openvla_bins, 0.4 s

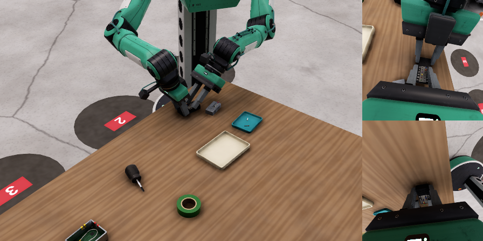R 1 -39 1378, 28 62 73, -60 -48 64, 34. L 36 -61 1387, -55 83 10, -61 -48 63, 26. Camera 1651, -2 -79 -61

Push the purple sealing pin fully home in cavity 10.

128 128 128 128 128 128 56 121 126 129 128 128 128 60
